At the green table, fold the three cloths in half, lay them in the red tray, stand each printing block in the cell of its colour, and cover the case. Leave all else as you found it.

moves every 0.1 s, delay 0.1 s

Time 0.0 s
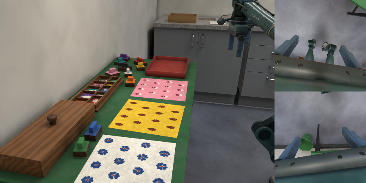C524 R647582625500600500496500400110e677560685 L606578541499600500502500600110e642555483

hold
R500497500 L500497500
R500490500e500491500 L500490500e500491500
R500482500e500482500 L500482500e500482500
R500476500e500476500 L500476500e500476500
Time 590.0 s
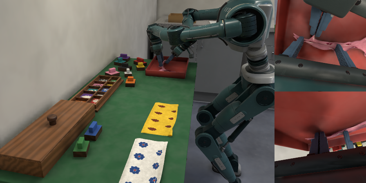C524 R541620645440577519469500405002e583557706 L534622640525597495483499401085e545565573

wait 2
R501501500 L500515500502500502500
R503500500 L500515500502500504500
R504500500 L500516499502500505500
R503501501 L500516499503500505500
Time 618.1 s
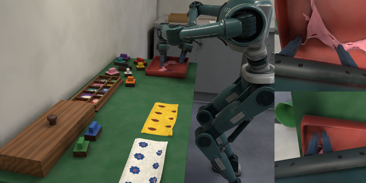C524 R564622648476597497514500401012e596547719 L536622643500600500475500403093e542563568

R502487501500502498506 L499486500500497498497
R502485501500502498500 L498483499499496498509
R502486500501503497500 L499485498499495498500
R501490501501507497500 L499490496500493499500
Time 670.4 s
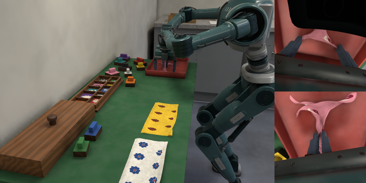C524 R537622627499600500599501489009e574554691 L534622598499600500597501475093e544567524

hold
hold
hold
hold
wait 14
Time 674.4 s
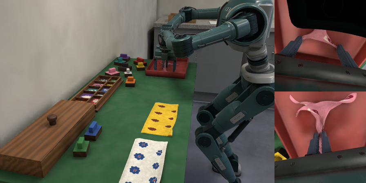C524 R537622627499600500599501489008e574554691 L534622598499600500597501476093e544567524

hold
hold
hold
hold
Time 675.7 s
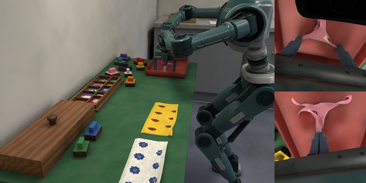C524 R538619628500600500599500488001e574551692 L534622598499600500597501476093e544567524

hold
hold
hold
hold
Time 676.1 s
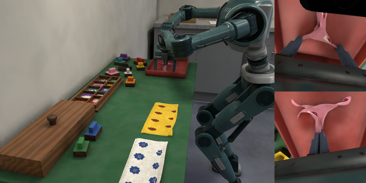C524 R538619629500600500599500488002e574551693 L534622598499600500597501476093e544567524

hold
hold
hold
hold
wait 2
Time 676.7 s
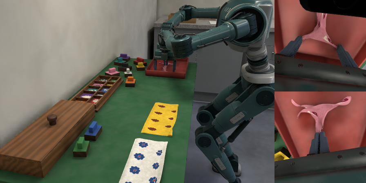C524 R538619629500600500599500488002e574551693 L534622598499600500597501476093e544567524

hold
hold
hold
hold
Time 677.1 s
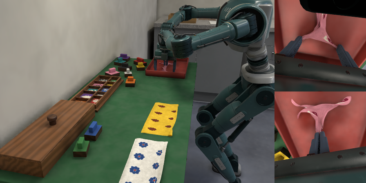C524 R538619629500600500599500488002e574551693 L534622598499600500597501476093e544567524

R498502501
hold
hold
hold
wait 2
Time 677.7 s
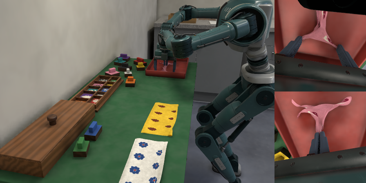C524 R538619629500600500599500488002e574551693 L534622598499600500597501476093e544567524

hold
hold
hold
hold
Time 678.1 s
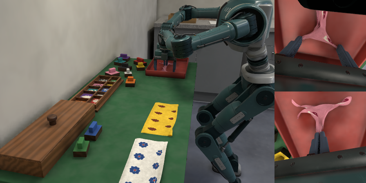C524 R538619629500600500599500488002e574551693 L534622598499600500597501476093e544567524

hold
hold
hold
hold
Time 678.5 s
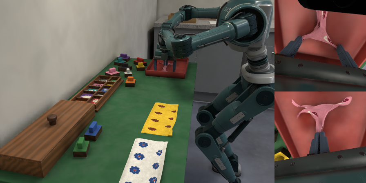C524 R538619629500600500599500488002e574551693 L534622598499600500597501475093e544567524

hold
hold
hold
hold
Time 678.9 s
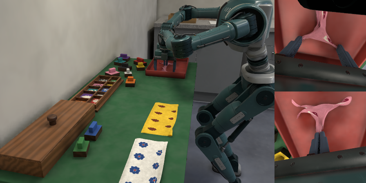C524 R538619629500600500599500488002e574551693 L534622598499600500597501475093e544567524

hold
hold
hold
hold
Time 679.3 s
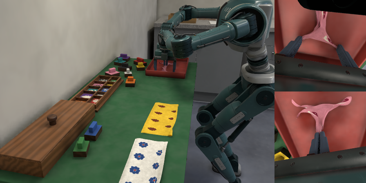C524 R538619629500600500599500488002e574551693 L534622598499600500597501475093e544567524

hold
hold
hold
hold
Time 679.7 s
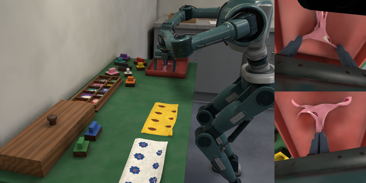C524 R538619629500600500599500488002e574551693 L534622598499600500597501475093e544567524

hold
hold
hold
hold
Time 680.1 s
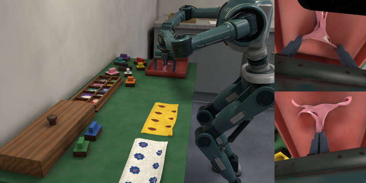C524 R538619629500600500599500488002e574551693 L534622599499600500597501475093e544567524

hold
hold
hold
hold
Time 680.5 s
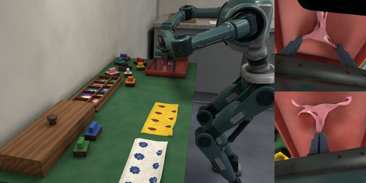C524 R538619629500600500599500488002e574551693 L534622599499600500597501475093e544567524

hold
R499504500
R498507500
R498508500
R498507500
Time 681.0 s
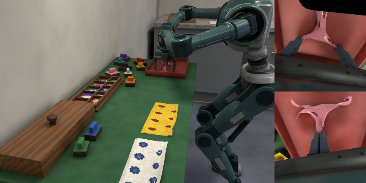C524 R538620629500600500599500488002e574552693 L534622599499600501597501475093e544567524

R499505501
hold
R499502500
hold
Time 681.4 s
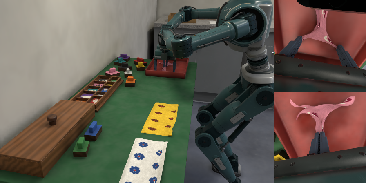C524 R538622629500600500599500488002e574553693 L534622599499600501597501475093e544567524

hold
R499505500
R499509500
R499512500
R499516500
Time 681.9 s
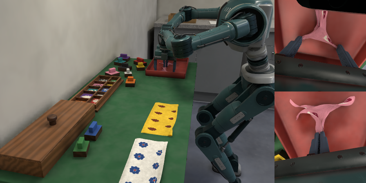C524 R538622629500600500599500488002e574553692 L534622599499600501597501475093e544567524

R499519500
R499522500 L502522497499500498500
hold
hold
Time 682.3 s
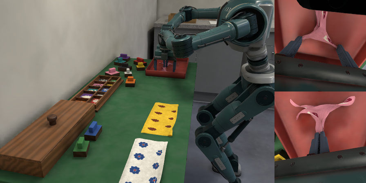C524 R538622629499600500599501488002e574553692 L534622598499600500597501476093e544567524

R499523501499500499500
hold
hold
hold
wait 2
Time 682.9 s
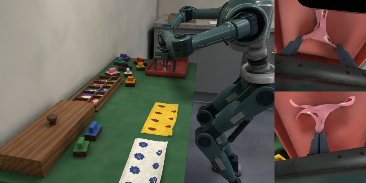C524 R538622629499600500599501488002e574553692 L534622598499600500597501476093e544567524

R501523501500500499507
R502523500500500499511
R503523500
R508523500499499498507
R509523500 L502522498
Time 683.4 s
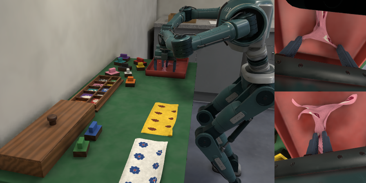C524 R537622629498600500599502488016e574553692 L534622598499600500597501476093e544567524

R511523500500500497507
R511523500
R511523500500500497507
R511523500499500497500
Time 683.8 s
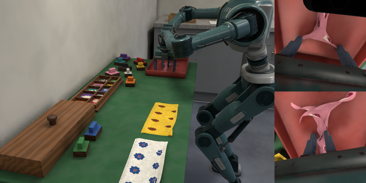C524 R538622629498600500599503488026e574553693 L534622598499600500597501476093e544567524

R511523500499500497507
R511523500
R510523500
hold
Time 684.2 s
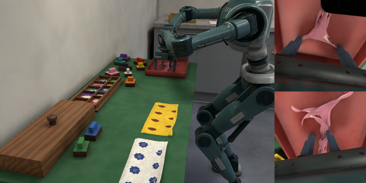C524 R539622628498600500599502488032e575553693 L534622598499600500597501475093e544567524

hold
hold
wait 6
R506520501500500503500
R506517501501500507500
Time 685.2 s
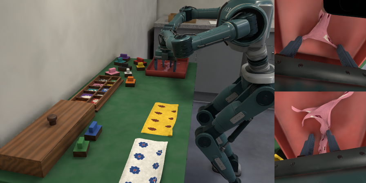C524 R540622628499600500599501488033e575553693 L534622598499600500597501475093e544567524

R506517501501500506500
hold
hold
hold
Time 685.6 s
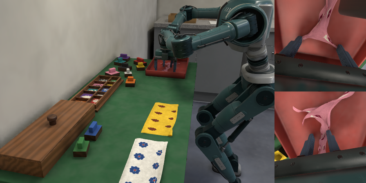C524 R540622628490600501599510488033e575552695 L534622598499600500597501475093e544567524

hold
R501518502
R497519502
R493519503
R490518504
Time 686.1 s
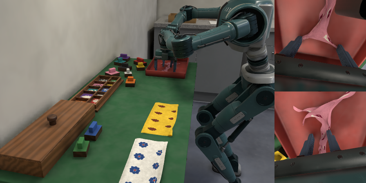C524 R540622628492600501599508488034e575552694 L534622598499600500597501475093e544567524

R487518504
R485518505
R484518505
R484518506
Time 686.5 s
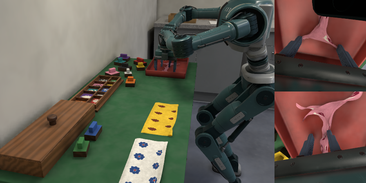C524 R537622629494600501599506488035e575553693 L534622598499600500597501475093e544567524

R484518506
R485518505
R488518504
R491518504
